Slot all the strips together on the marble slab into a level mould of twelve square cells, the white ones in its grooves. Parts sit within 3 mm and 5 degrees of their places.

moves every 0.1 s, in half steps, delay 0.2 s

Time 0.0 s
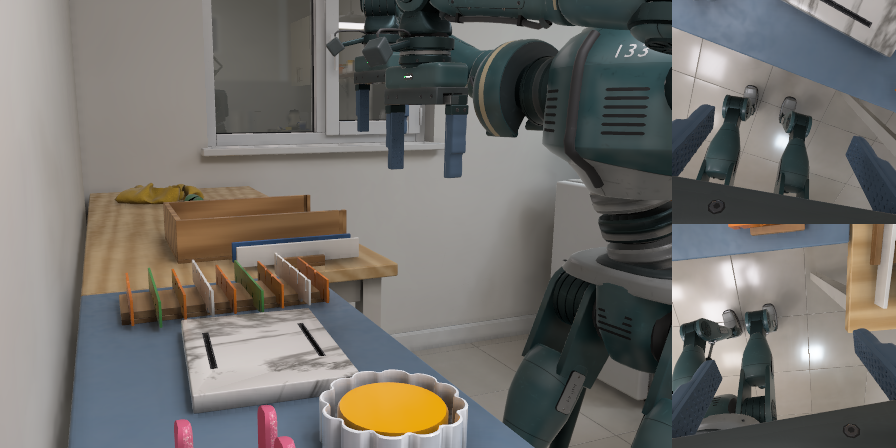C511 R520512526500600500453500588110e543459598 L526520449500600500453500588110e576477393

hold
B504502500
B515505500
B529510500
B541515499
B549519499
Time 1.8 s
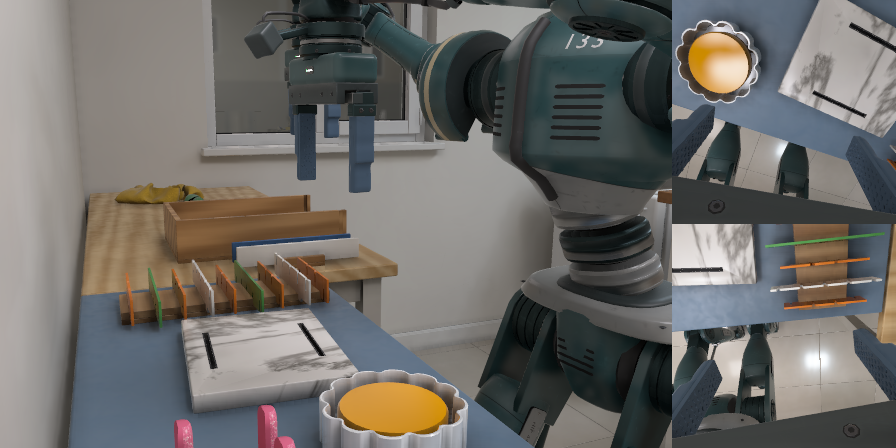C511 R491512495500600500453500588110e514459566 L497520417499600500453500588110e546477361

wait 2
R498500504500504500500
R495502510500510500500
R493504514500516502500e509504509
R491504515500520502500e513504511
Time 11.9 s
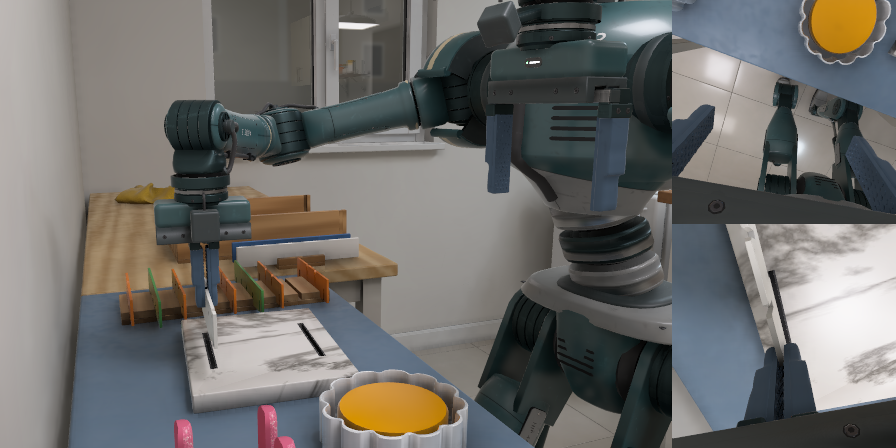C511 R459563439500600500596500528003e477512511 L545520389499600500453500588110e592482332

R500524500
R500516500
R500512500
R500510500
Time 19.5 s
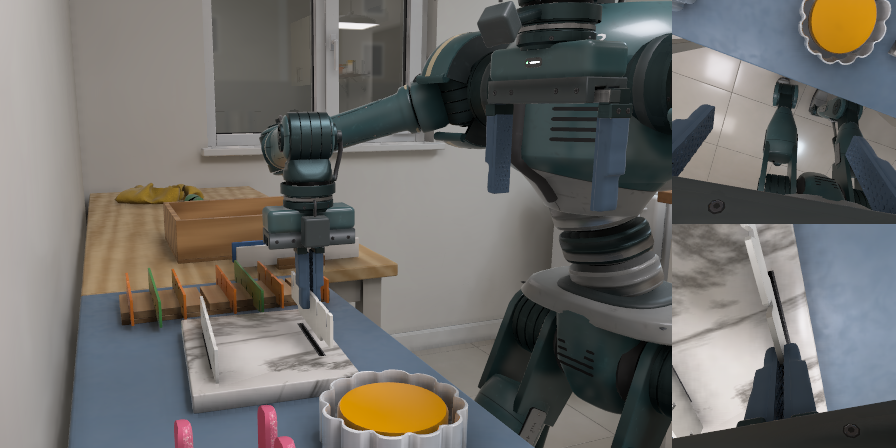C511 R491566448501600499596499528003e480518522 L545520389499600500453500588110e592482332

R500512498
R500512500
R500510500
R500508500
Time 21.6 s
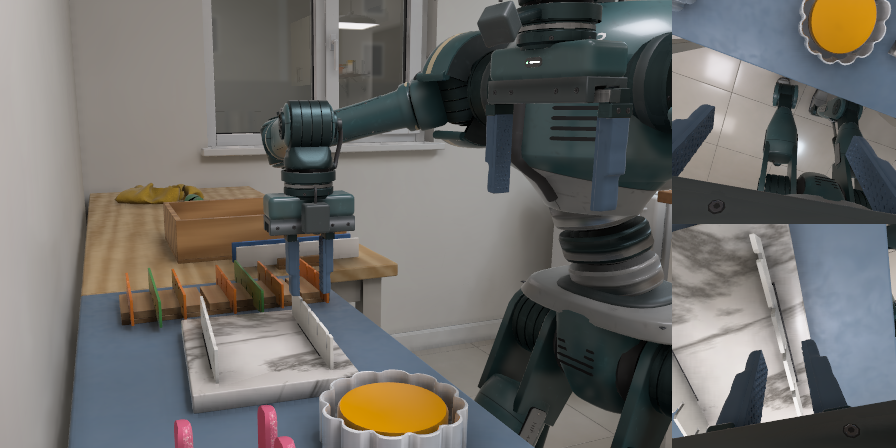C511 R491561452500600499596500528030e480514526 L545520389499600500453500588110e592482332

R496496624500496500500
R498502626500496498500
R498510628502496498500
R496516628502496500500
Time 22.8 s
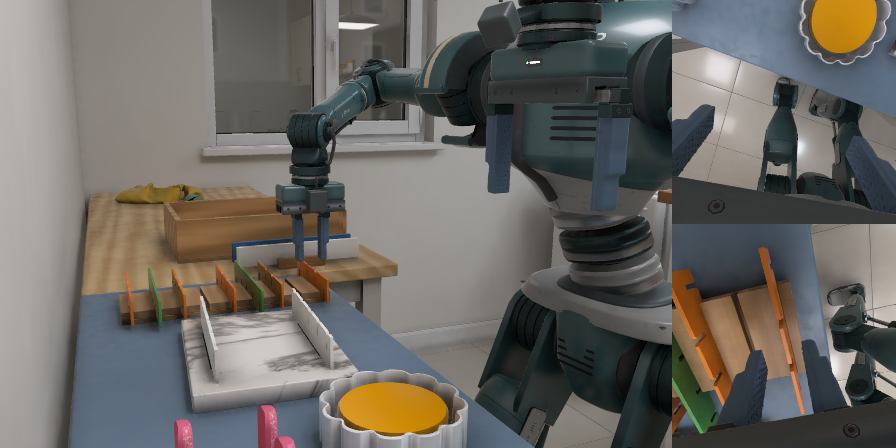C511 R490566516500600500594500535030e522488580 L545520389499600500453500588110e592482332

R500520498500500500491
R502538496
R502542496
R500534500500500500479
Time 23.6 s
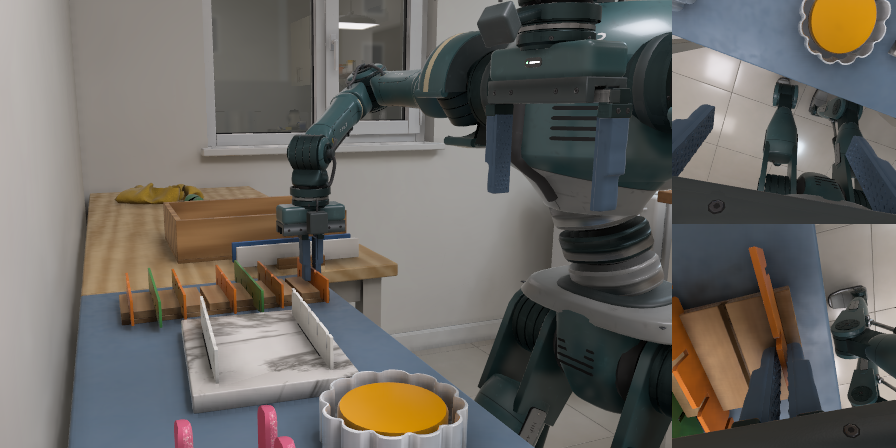C511 R490575515500600500594500535003e519491578 L545520389499600500453500588110e592482332

R500484500
R500466500
R500446500
R500434498e521492511
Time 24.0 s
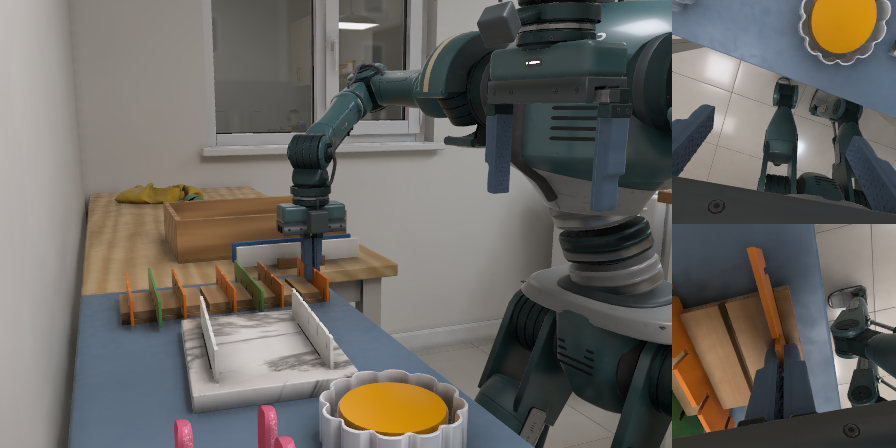C511 R490573515500600500594500535003e519490579 L545520389499600500453500588110e592482332

R499442488500494500500
R498460472500486500500
R495474448500476500500
R493480423500464500500
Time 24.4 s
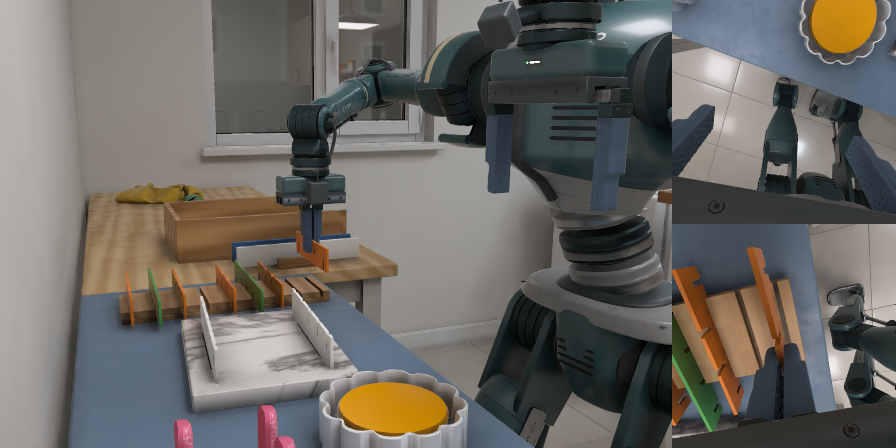C511 R490561514500600500593500537003e522489580 L545520389499600500453500588110e592482332

R490486399500454500500
R489492383500446500500
R487496377500444500500
R488498375500444500500
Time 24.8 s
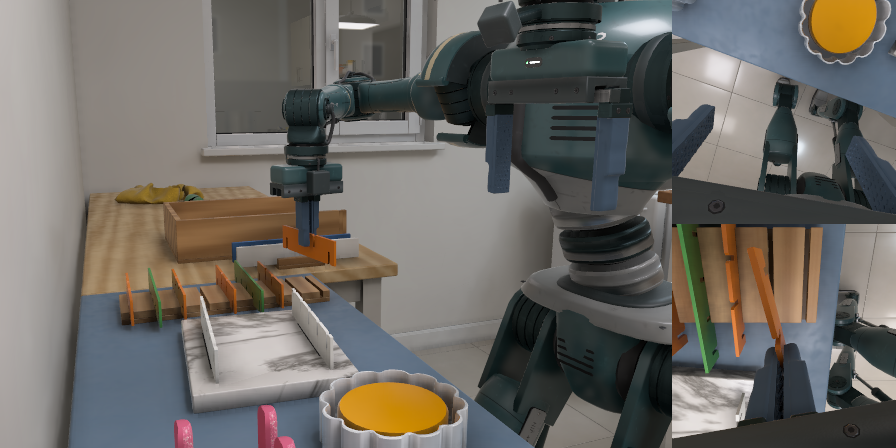C511 R488556495500600500577500564003e500502566 L545520389499600500453500588110e592482332

R490500375500442500500e421534375
R490500373500442500500
R490500375498444500500
R489502377498444500500
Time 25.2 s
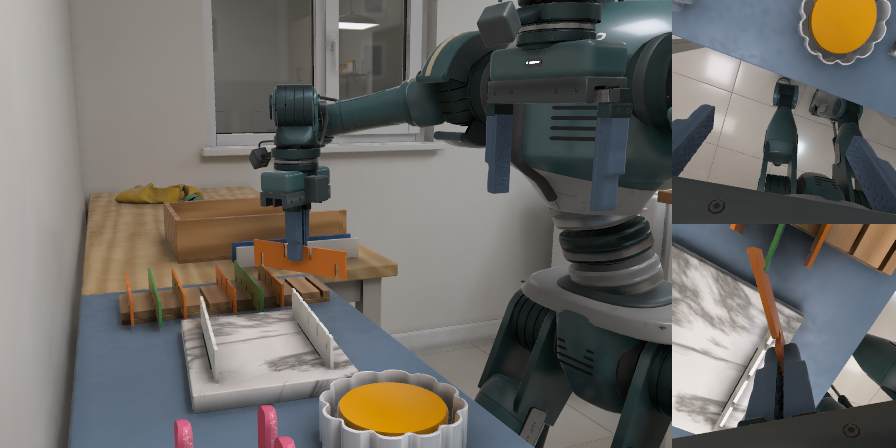C511 R486556471500600500548500588003e486509545 L545520389499600500453500588110e592482332

R489506377498444500500
R489508377498444502500
R490510393498450502500
R491508413498460500500
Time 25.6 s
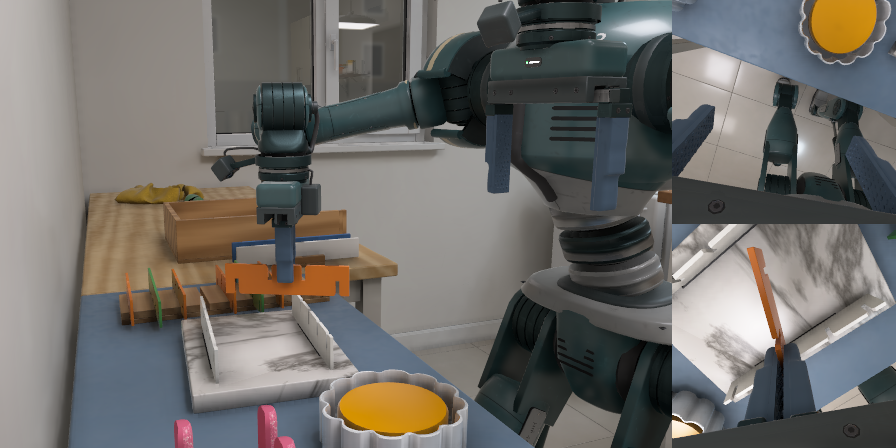C511 R483556444501600500506500600003e478512517 L545520389499600500453500588110e592482332

R494508440498472500500
R496506464498484500500
R499502484500492500500
R500500496
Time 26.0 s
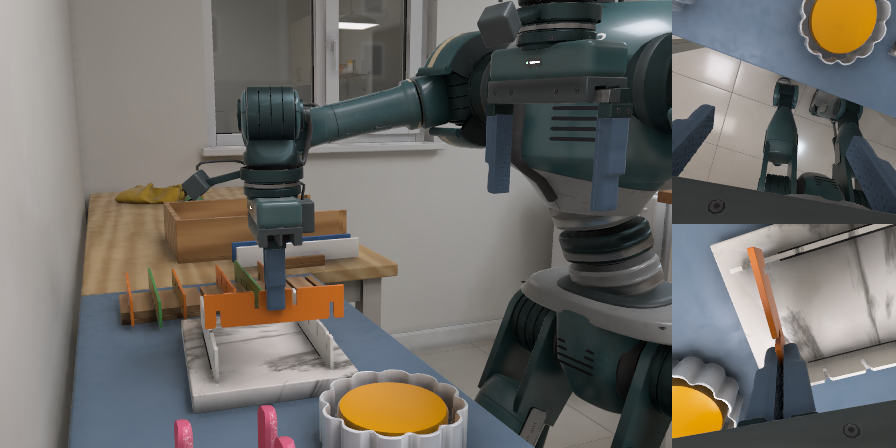C511 R482558424500600500475500597003e478511498 L545520389499600500453500588110e592482332

hold
hold
hold
hold
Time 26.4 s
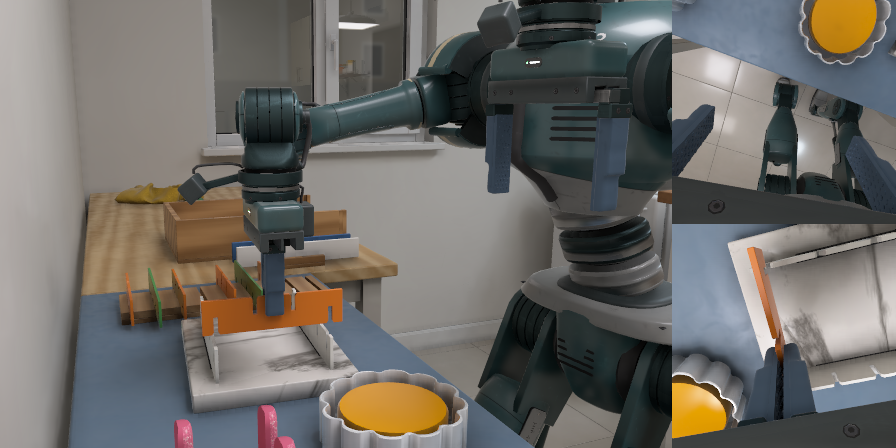C511 R482559422500600500472500596003e478511496 L545520389499600500453500588110e592482332

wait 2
R500506502498500500500
R498512502
R498518502
R498522500
R500524500
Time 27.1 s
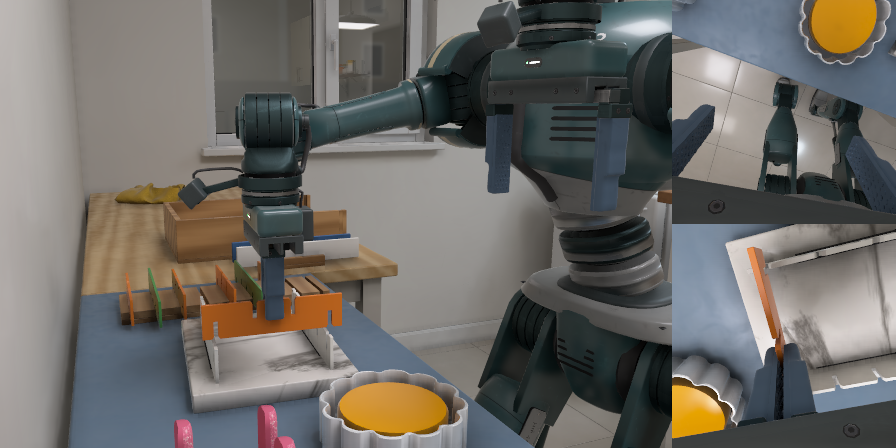C511 R481560422500600499472501596003e478512497 L545520389499600500453500588110e592482332

R500524500
R500522500
R500520500
R500522500
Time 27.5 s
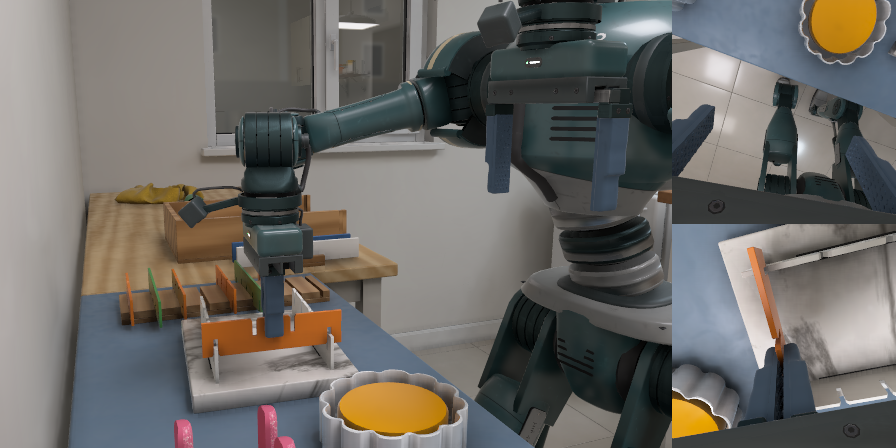C511 R481566422500600499472501596003e479514497 L545520389499600500453500588110e592482332

R500522500
R500520500
R500516500
R500510500
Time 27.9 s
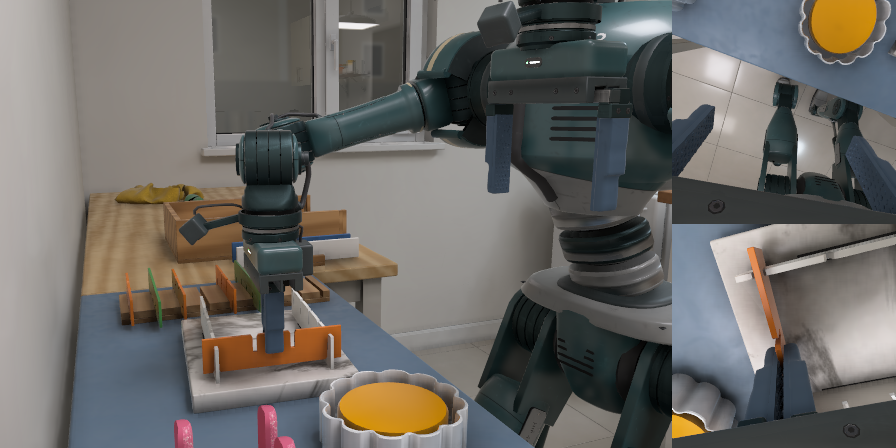C511 R481570422500600499472501596003e479516497 L545520389499600500453500588110e592482332

hold
hold
R500500500
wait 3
R500500500500500500513
hold
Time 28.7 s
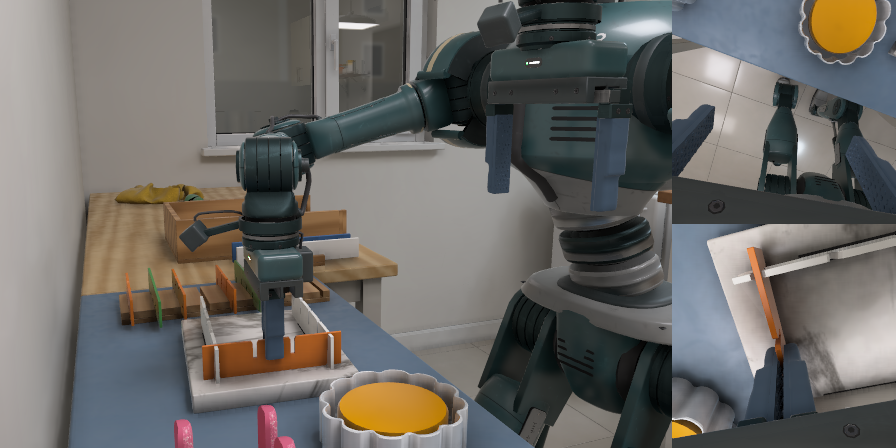C511 R481572422500600499472501596003e479517497 L545520389499600500453500588110e592482332

hold
hold
hold
R500494500
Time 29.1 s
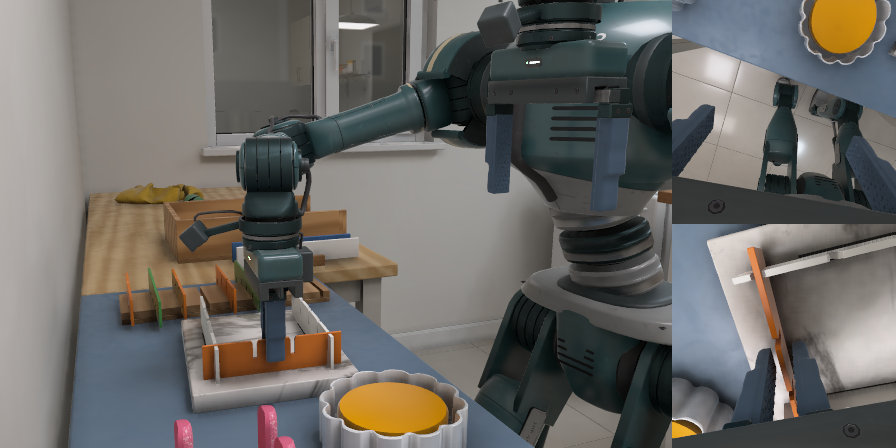C511 R481572422500600499472501596016e479517497 L545520389499600500453500588110e592482332

R500484500
R500470500
R502458502500502500514
R499460510500506500500
R497470522500510500500
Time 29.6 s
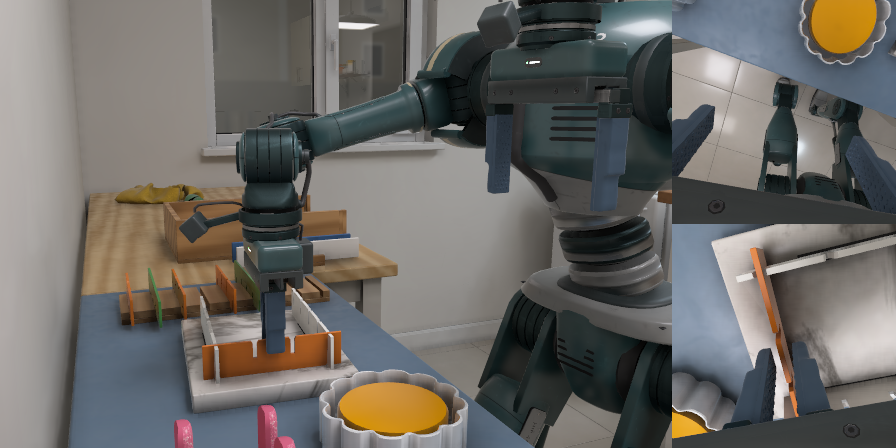C511 R482567422500600499472501596016e479514497 L545520389499600500453500588110e592482332

R495480544500520500500
R494484566500532500500
R491490590500544500500
R490494606500552500500
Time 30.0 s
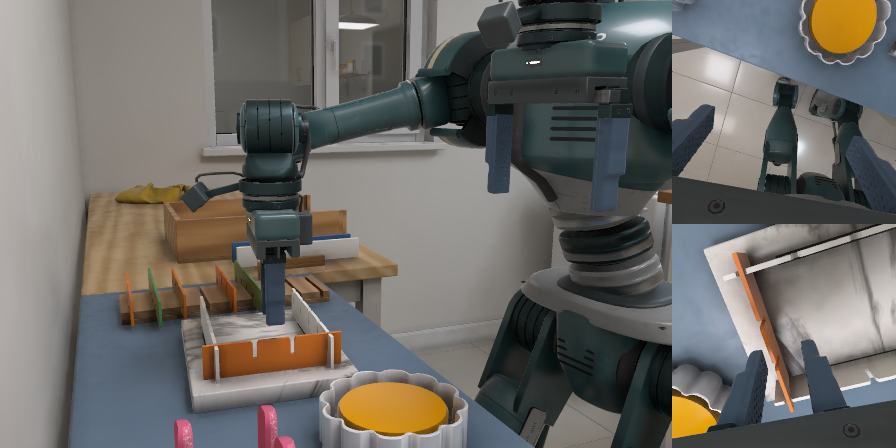C511 R481561429500600499484501599030e477512507 L545520389499600500453500588110e592482332

R489498614502558500500
R489500614502556498500
R489500614500556498500
R487502615500558500500
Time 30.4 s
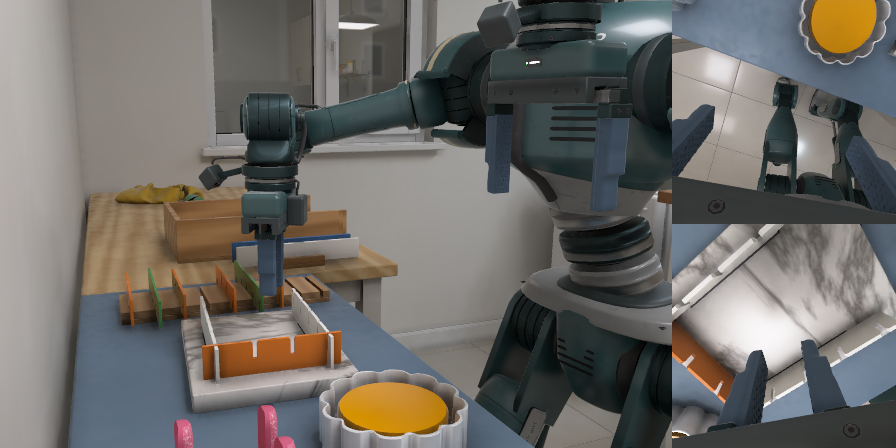C511 R479559450499600499519501598030e479512524 L545520389499600500453500588110e592482332

R487504615500558500500
R489508616500556498500
R489512614500556498500
R489516612502556500500
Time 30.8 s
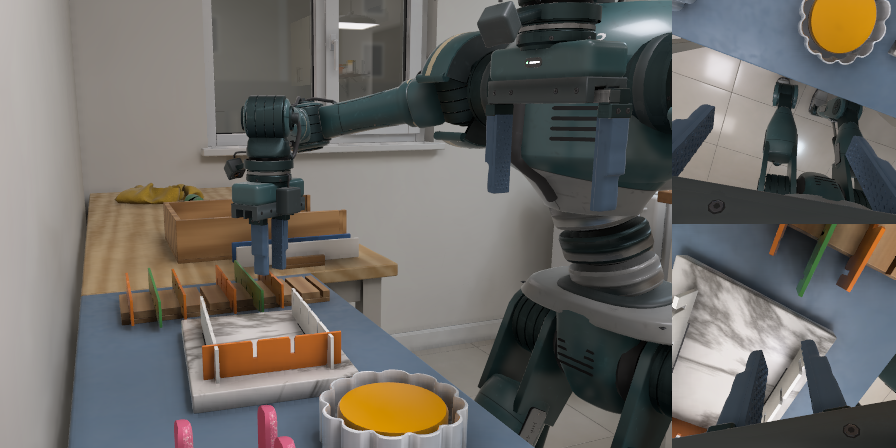C511 R475560478500600499563501577030e492507555 L545520389499600500453500588110e592482332

R490518602502550500500
R491518584500542500500
R492516560500530500500
R496512540500518500500
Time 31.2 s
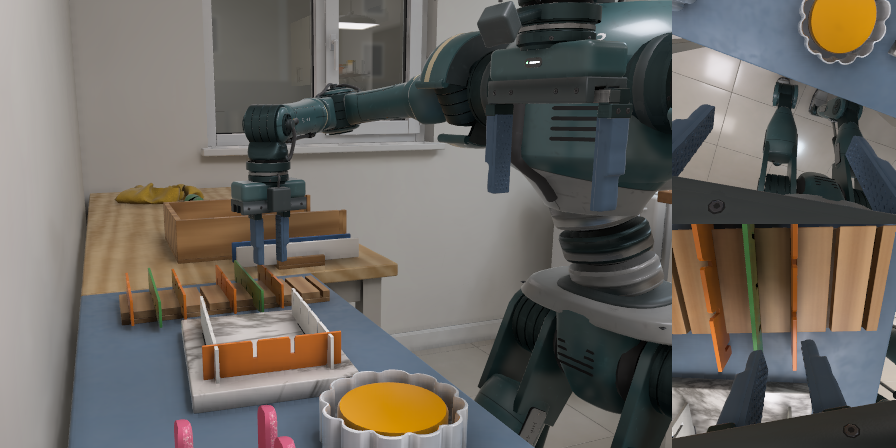C511 R473563502500600500588500547030e506500570 L545520389499600500453500588110e592482332

R499506518500508500500
hold
R500500500
hold
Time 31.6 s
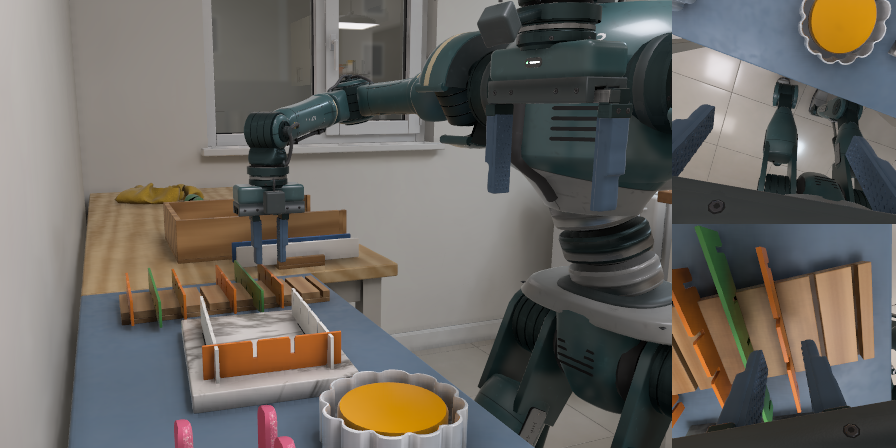C511 R472565509500600499594501535030e509497573 L545520389499600500453500588110e592482332

hold
hold
hold
R498500498
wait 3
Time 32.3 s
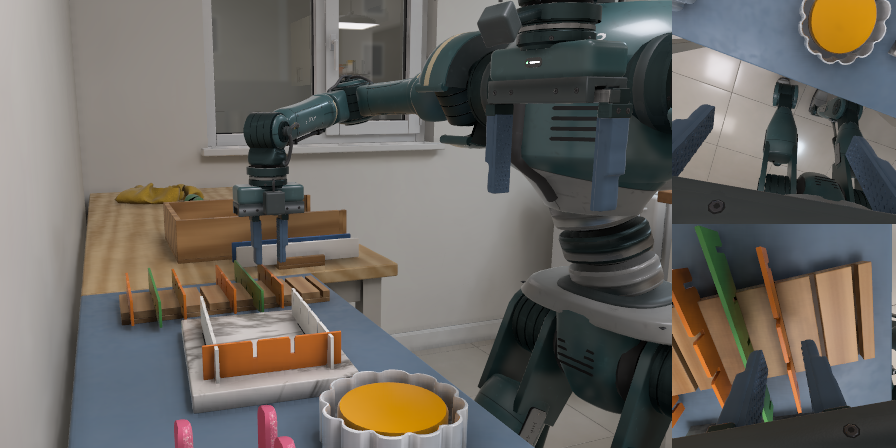C511 R472565509500600499593500536030e509497573 L545520389499600500453500588110e592482332

R500522500500502500491
R498542502
R498546502
R500536502500500500479
R500520500
